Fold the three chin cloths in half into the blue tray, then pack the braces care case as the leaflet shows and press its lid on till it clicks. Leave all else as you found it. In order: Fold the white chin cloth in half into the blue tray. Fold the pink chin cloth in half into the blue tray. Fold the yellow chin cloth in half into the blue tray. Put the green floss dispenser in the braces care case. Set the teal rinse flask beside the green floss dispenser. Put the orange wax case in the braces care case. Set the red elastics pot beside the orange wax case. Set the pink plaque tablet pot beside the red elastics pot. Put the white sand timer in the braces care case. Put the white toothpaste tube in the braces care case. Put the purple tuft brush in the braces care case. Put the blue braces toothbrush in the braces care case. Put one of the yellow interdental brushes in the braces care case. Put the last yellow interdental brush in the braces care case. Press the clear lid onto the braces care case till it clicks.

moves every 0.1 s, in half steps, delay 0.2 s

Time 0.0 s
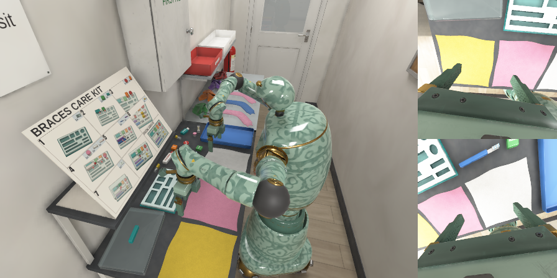C537 R506677476499600500539501592110e536620542 L480674382500600500540500592110e536610338

hold
B496497503
B486491511
R504498501 L504496501 B474482521
B464475529
B458470535
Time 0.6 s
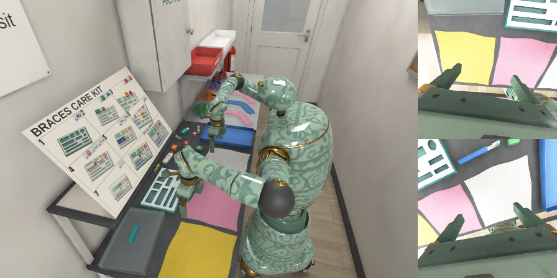C537 R511678474500600500536500593110e539620541 L488674379501600500537500593110e547610337

B457470535
B461472532
L500500500 B469478525
R498500500 B481487516
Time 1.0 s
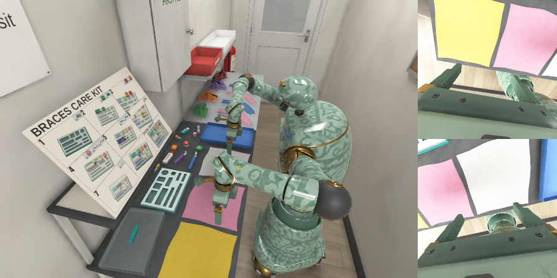C537 R531677469499600500527501596110e552620539 L518674373500600500527500596110e580610337

B492493506
B497489500
B496476499
B493462500
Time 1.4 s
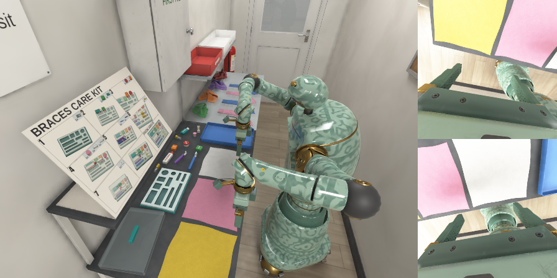C537 R537678469500600500524500597110e556620540 L526674373500600501524499597110e590610339

B491455500
B491457500
B493465500
B496478500
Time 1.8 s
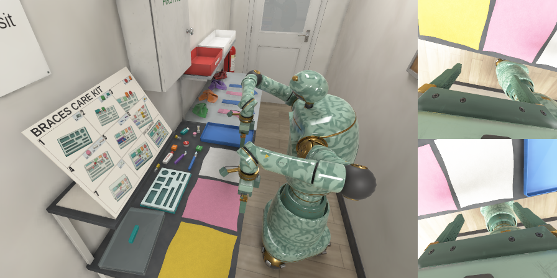C537 R545677487499600499524501597110e563620557 L534673390500600500524500597110e597610355

hold
hold
hold
hold
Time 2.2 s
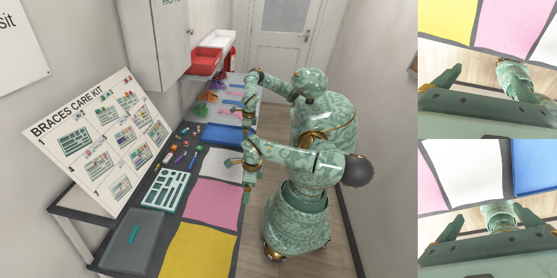C537 R547677491500600499524501597110e566620562 L536674395500600500524500597110e599610360

hold
hold
hold
Le499510494
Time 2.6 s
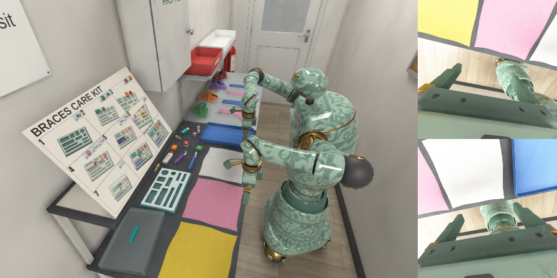C537 R547677491500600499524501597110e566620562 L536674395500600500524500597110e599610360

L502498500e494536483
Le490558474
L502500498e486566474
Le485562479
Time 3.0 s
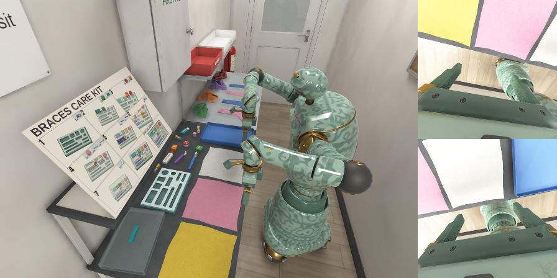C537 R547677491500600499524501597110e566620562 L536674395500600500525500597110e598617357

L504500499e482562483
Le483556487
L502500500500498500500e484550491
L502500500e485542495
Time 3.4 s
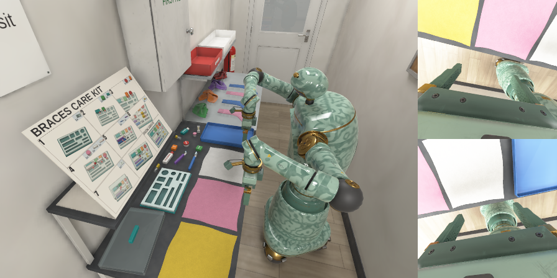C537 R547677491500600499524501597110e566620562 L537674395500600500525500597110e595630353

L502500500e487534497
Le487528499
L502500498e491528498
Le490522500
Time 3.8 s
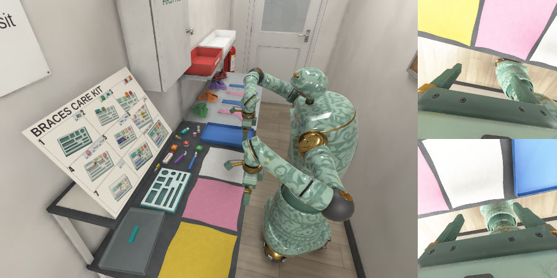C537 R547677491500600499524501597110e566620562 L536674395500600500524500597110e592638352

L502500500502500498500e492518500
Le494514499
L502500500500500500500e496512499
Le496512499
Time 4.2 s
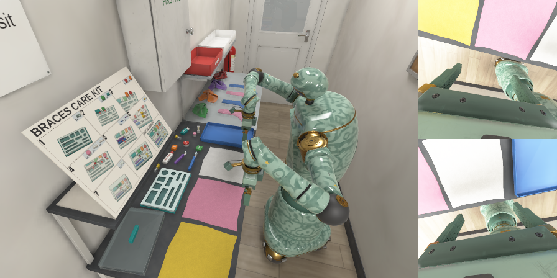C537 R547677491500600499524501597110e566620562 L536674395501600500524499597110e591642352

hold
hold
R502502500500500500460 L490502508500500500460e482508502
R502506498500500500460 L477504517500500500460
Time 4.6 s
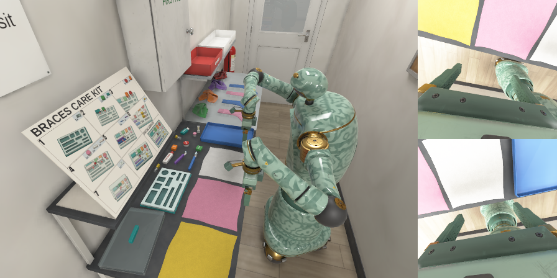C537 R547677491500600499524501597110e566620562 L536674395500600500524500597110e590644352

R499510496500500500460 L461506527500500500460
R499514494500500500479 L452508535502500500476e443500519
R500516492 L445508541
R500518492 L443510547e433496529
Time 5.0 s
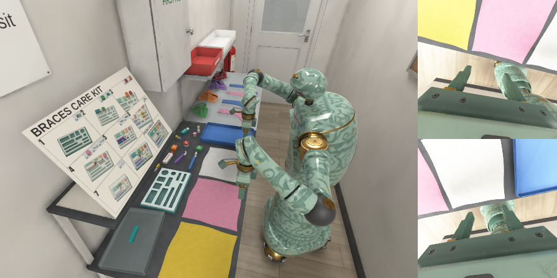C537 R547680491500600500524501597050e565621561 L529675400501600500525499597050e580646355

R500520492 L441514550e436490533
R498518492 L442512552
R500516492 L446512551
R500518492 L450512552
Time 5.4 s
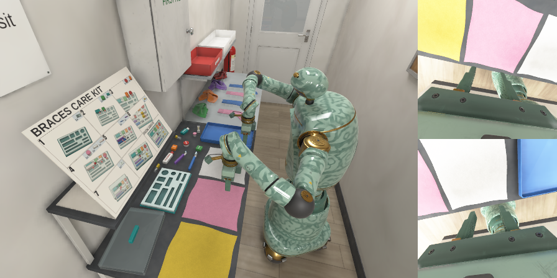C537 R547684489500600500524500597050e564623559 L516678411501600500525500597050e566645362

R500518492 L454514553
R500518492 L459516554
R500518492 L463516553
R500518492 L469518554
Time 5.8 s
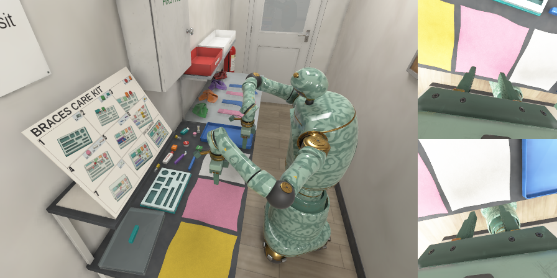C537 R546688487500600500524500597050e563626557 L506681422501600500525500597050e555645371

R501518494 L473518553
R501518494 L477518552
R500518492 L483518553
R500518490500500500500 L487518554
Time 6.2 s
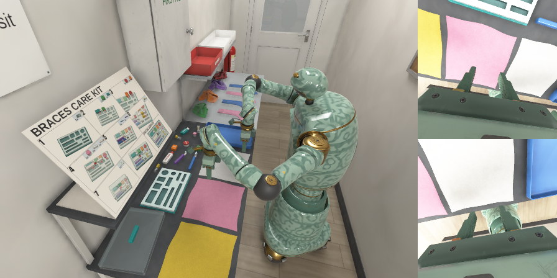C537 R546692485500600500524500597050e562628556 L499685433500600500525500597050e546647380

R500516492 L492518555
R500518492 L492520555500500500500
R500518492 L492522557
R500518492 L494524559
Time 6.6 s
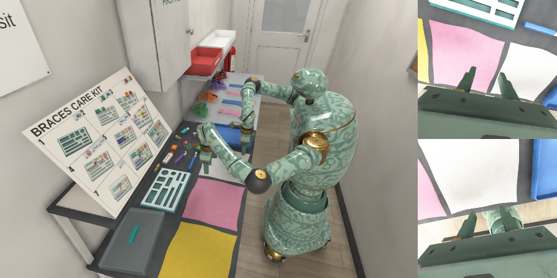C537 R546696483500600500524500597050e561631554 L497689445500600500525500597050e541649389

R498518492 L497524560
R500518492 L497524562
R500518492 L500528564
R500518492 L500528566500498500500e483526553
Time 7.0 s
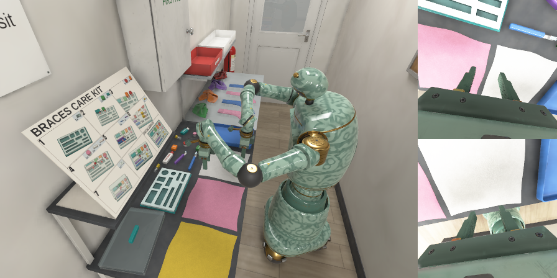C537 R546701481500600500524500597050e560633552 L496695459500600500525500597050e536651398

R500518492 L503528567e485524552
R500518492 L506530566502500500500
R500518492 L507530568
R500516492 L509530568
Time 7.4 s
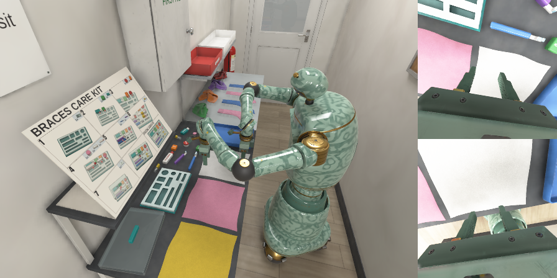C537 R545705480500600500524500597050e559636550 L496701473500600500524500597050e532656410

R499516494 L512530565
R499514494 L513526557
R501512494 L510520545
R501508496 L509514531500500500500
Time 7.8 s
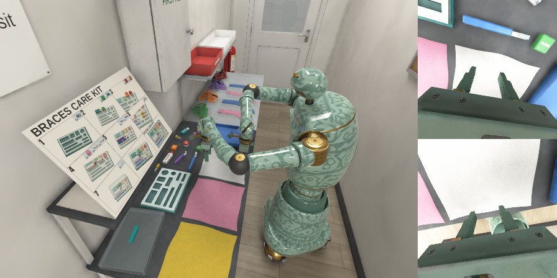C537 R545709478500600500524500597050e559639548 L498708487500600500524500597050e531659422

L506506517
hold
R502498500
hold
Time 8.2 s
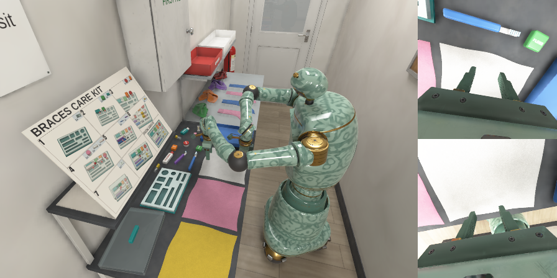C537 R545710478500600500524500597050e559639547 L499710491500600500524500597050e531660426

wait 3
R502498500
L502498500
hold
hold
R502518502 L496516501
R502536502502500500500 L493534504
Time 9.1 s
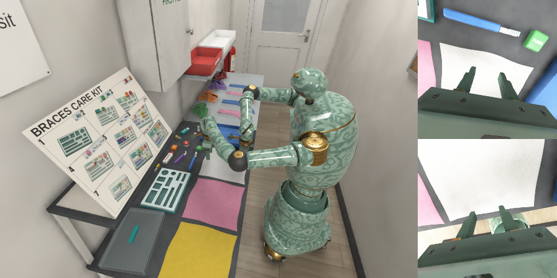C537 R545710478500600500524500597050e559639547 L499710491500600500524500597050e531660425

R500542502 L493544506
R500540502 L493540506
R502524502 L497524503
hold
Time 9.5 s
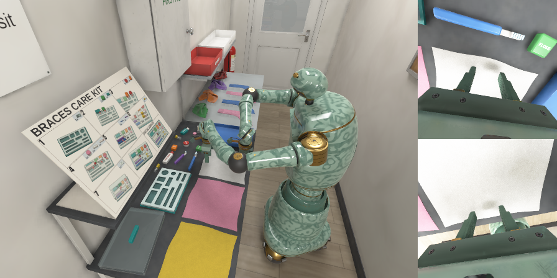C537 R545718478500600501524499597050e559644546 L497718492500600500525500597050e531665428

hold
hold
hold
R500502500 L500502500
R502504500 L502504500
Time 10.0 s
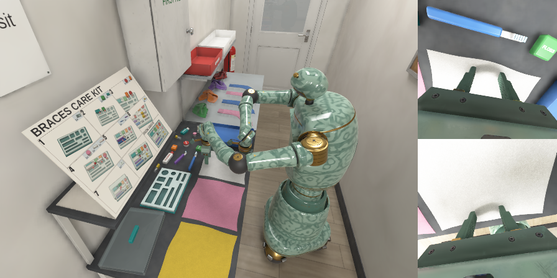C537 R545719478500600501524499597050e559645546 L497719492500600500525500597050e532666428

R502504500 L502506500
R502504500 L500504500
R500504500 L500506500
R500504500
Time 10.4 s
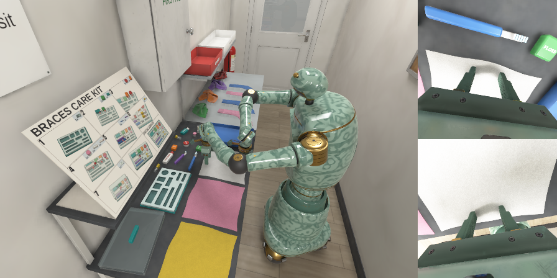C537 R545720478500600501524499597050e559645546 L497720492500600500525500597050e532666428

R500506500
hold
hold
R500504500
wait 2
R500504500500500500492 L502506500502500500492
hold
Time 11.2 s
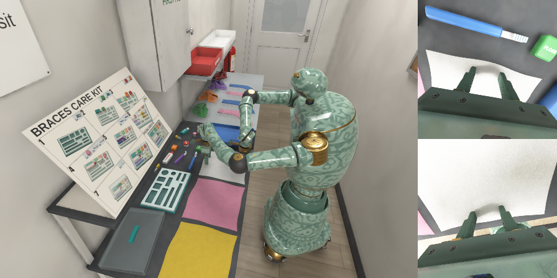C537 R545720478500600500524500597050e559646546 L497720492500600499524501597050e532666428

R500504500502500500492 L502504502502500500492
R500504502502500500492
R500504502502500500492 L502504502502500498492
hold
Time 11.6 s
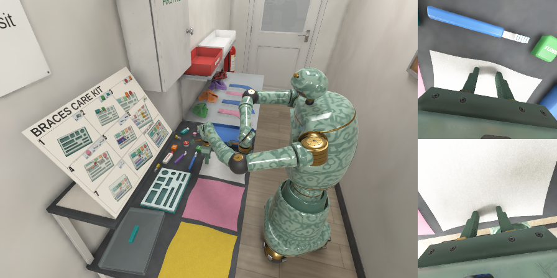C537 R545720478500600500524500597035e558646546 L497720492499600500524501597036e532666427

R501506504500500500492 L503506503502500500492
hold
R501504504502500500492 L501504504500500498492
hold
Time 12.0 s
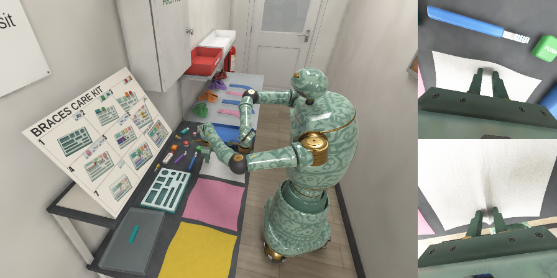C537 R545720478500600500524500597023e558646547 L497720492499600500524500597021e532666427

R500506502502500500493 L502506502502500500494
hold
R502504502500500500497 L502504502502500500497
hold
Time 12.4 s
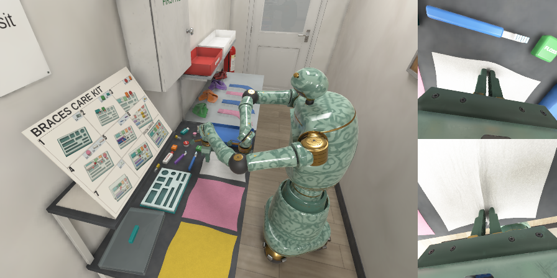C537 R545720478500600500524500597009e559646546 L497720492499600500524500597006e532666427

R500504502502500500497 L502506502
hold
R500506502
hold
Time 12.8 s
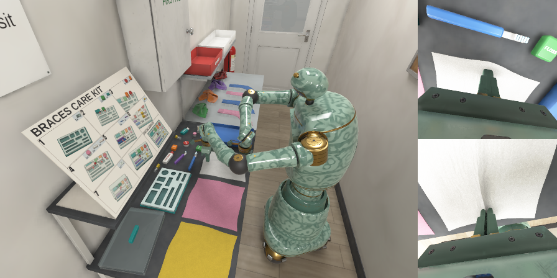C537 R545720478500600501524499597002e559645546 L497720492499600500524500597000e532666427

hold
R500504502
hold
hold
R502506502
hold
hold
hold
R500504502
hold
hold
R502506502
hold
hold
hold
hold
R500504502
hold
hold
R502506502
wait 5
R500504502
hold
hold
R502506502
hold
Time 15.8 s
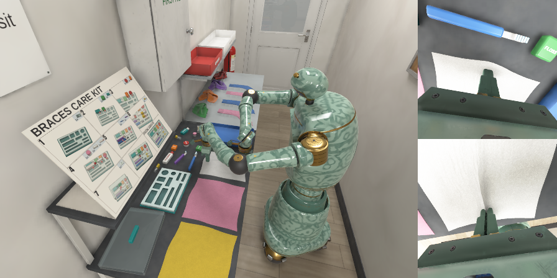C537 R545720478500600501524499597002e559645546 L497720492499600500524500597000e532666427

hold
hold
hold
hold
R500504502
hold
hold
R502506502
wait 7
R500504502
hold
hold
L503490503
L505484505499502496500
L505486505
L502494502
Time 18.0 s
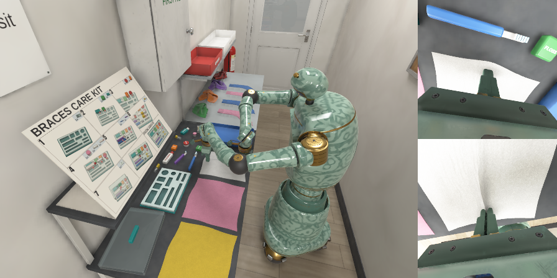C537 R545720478500600501524499597002e559645546 L497719492500600500524500597000e532665428

hold
hold
L502502500500500500540
L502502502500500500540
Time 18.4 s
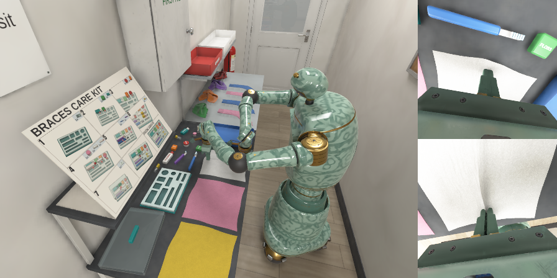C537 R545720478500600500524499597002e559645546 L498718493501600500525500597000e531665428

L502504502500500502540
L502504502500500502518
L504504499
hold
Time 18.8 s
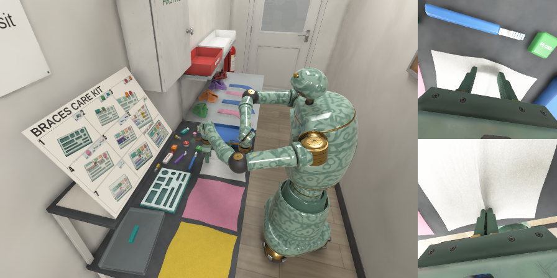C537 R545720478500600500524499597002e559645546 L498718493500600500525500597055e532665428

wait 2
L502502502
L502504502
L500508500
L500508500
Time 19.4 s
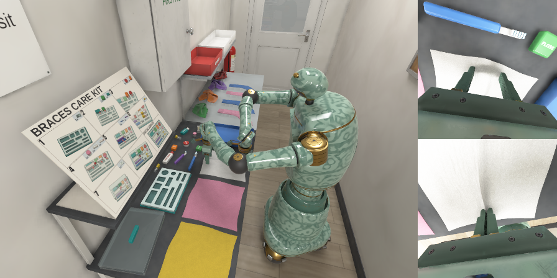C537 R545720478500600501524499597002e559645546 L499719493500600500525500597055e532666428

L500508500
L500508500
hold
hold
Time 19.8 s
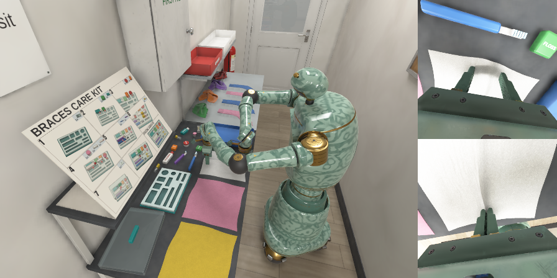C537 R545720478500600500524500597002e559645546 L499720493500600500525500597055e532666428

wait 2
L500508500500500500492
hold
L502508502502500498492
hold
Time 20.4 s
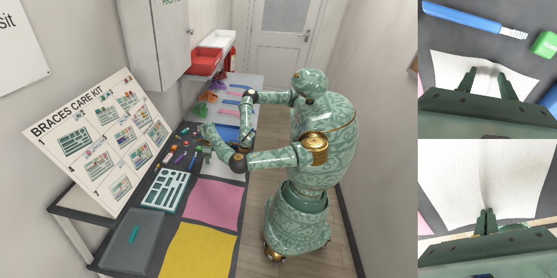C537 R545720478500600501524499597002e559645546 L498720493499600499524501597047e532666428

L502506502502500500492
hold
L502508502502500498492
hold
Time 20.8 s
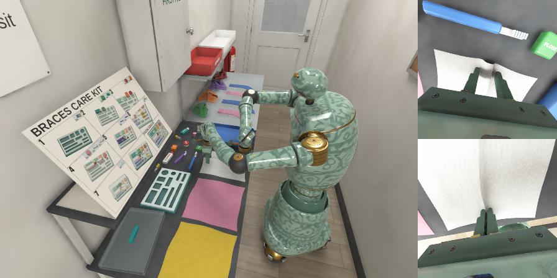C537 R545720478500600501524499597002e558645546 L498720493499600499524501597034e532666428

L502508502502500500492
hold
L502506502502500498492
hold
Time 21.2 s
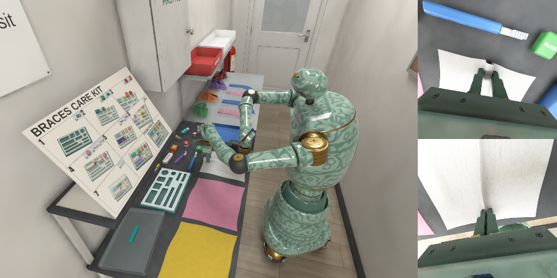C537 R545720478500600501524499597002e559645546 L498720493499600500524501597020e532666428

L503508503500500498495
hold
hold
hold
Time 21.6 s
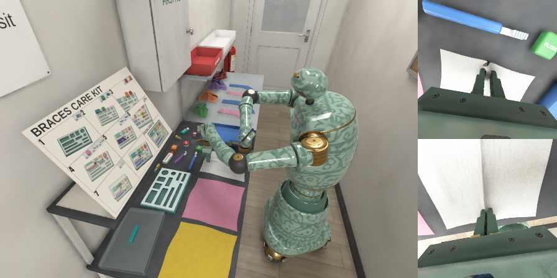C537 R545720478500600501524499597002e559645546 L498720493500600499524501597012e532666428

L502506502502502500495
hold
L502508502
hold
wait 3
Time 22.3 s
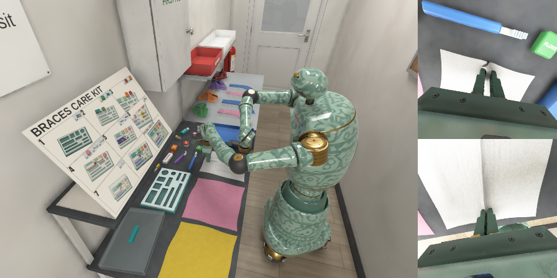C537 R545720478500600501524499597002e559645546 L498720493499600500525500597012e532666428

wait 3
R502498502 L502502502
R502490502 L502494502
R500480500 L502482502
R500470500 L500470500
R502466500498502500500 L500466500
R502464502 L500464500
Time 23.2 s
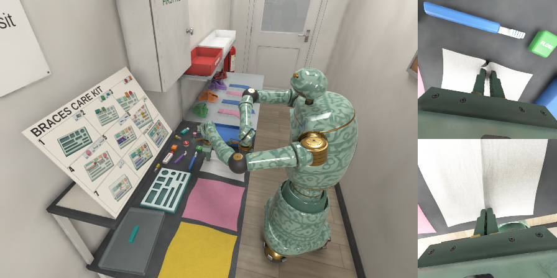C537 R545716478500600501524499597002e559643546 L498717493500600500525500597012e531664427

R500462502 L500462502500498498500
R500462500 L500462500
R502462500 L500462500
R502462502 L500462500
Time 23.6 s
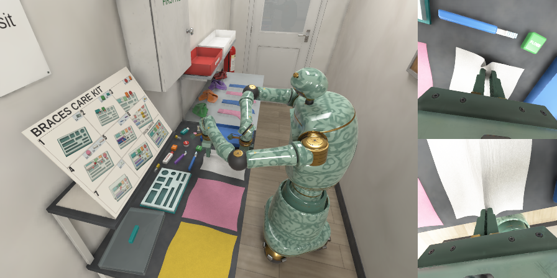C537 R545708478500600500525500597002e559638548 L498709493500600500524500597012e530659428

R501462504 L500462502502500500500
R501462504 L500462502
R501462504 L500462500
R499462506 L500462502
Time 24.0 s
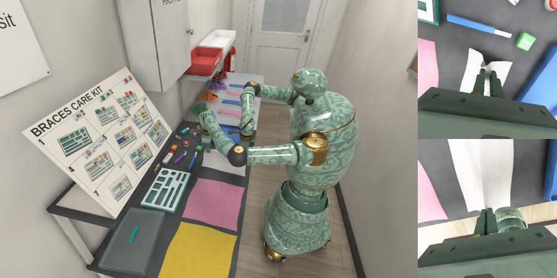C537 R545700479500600500525500597002e560632549 L498701493501600501524499597012e530654427

R500464508 L498462502
R500464508 L499464504
R500464510 L499466506500502500500
R499466515 L498466509
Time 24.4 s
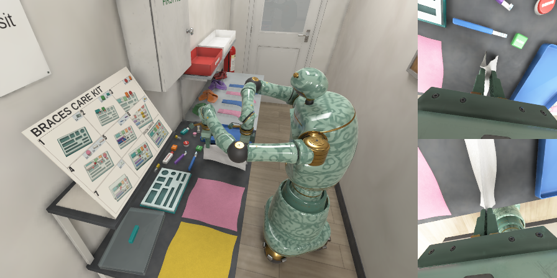C537 R545692480500600500525500597002e561627550 L498693494501600500524499597012e530649429

R500468516 L499466513
R500468518 L500466516
R500470520 L498470519
R500476520 L498474519
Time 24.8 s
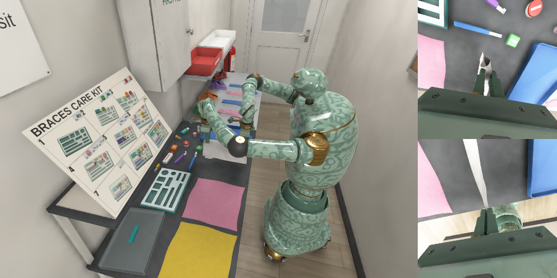C537 R545685484500600500525500597002e563623554 L497686496501600500524500597012e530644432

R500480518 L499480515
R501486512 L500484510
R501492506
L502498502
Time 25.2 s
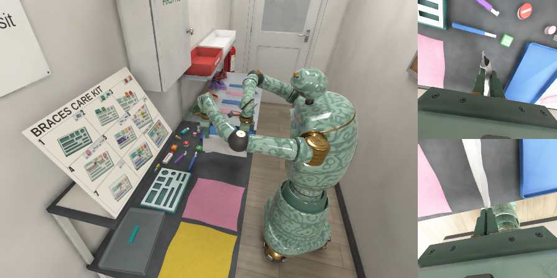C537 R544681488500600500525500597002e564620557 L497681499501600500524500597012e530641436

hold
hold
hold
L500498500
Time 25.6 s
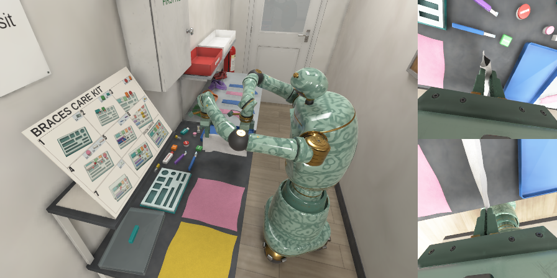C537 R544680488500600500525500597002e565620557 L497681500501600500524500597012e530640436

hold
hold
hold
hold
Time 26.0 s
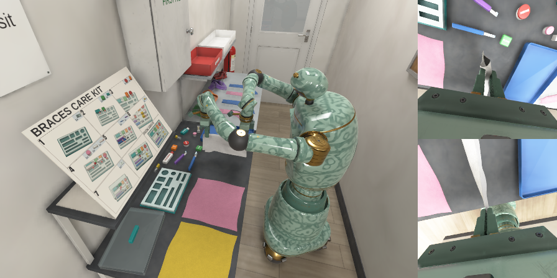C537 R544680488500600500525500597002e565620557 L497681500501600500524500597012e531640436

hold
hold
hold
hold
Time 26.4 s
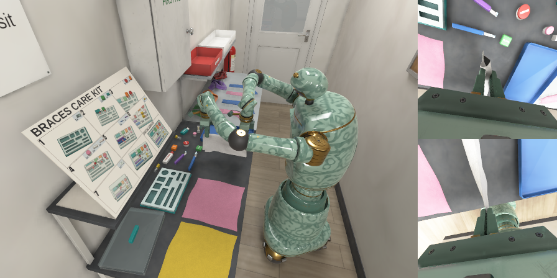C537 R544680488500600500525500597002e565620557 L497681500501600500524500597012e531640436

B500499500
B502491500
B505476499
B509462499
B511451498
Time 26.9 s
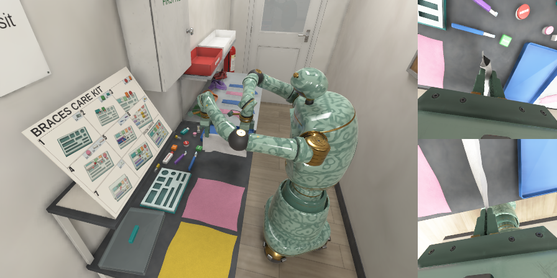C537 R544680490500600500525500597002e565620562 L497681501501600501524499597012e531640441

B512446498
B512446499
B511451499
B508460499
